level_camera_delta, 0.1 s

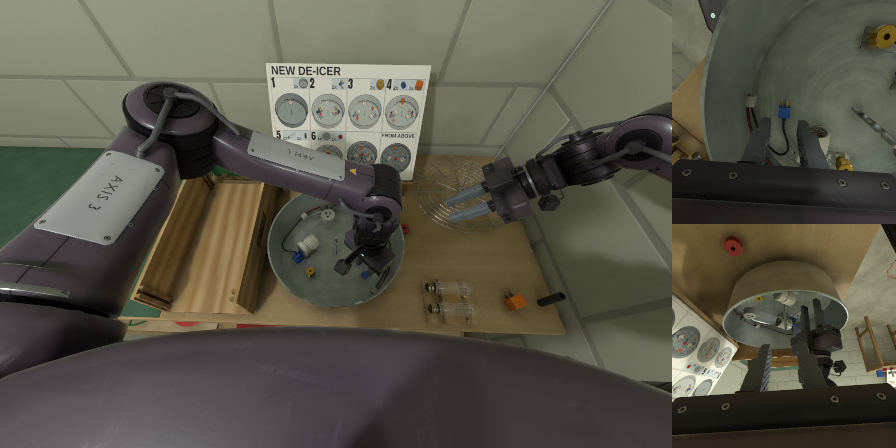R 246 433 294, -71 71 3, -4 0 -100, 28. L 74 599 232, 2 100 -4, -67 4 74, 29. Base. Camera 682, 0 86 51, 100 0 0

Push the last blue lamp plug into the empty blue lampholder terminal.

R500499500500500500500 L500518500500500499500 B500500500
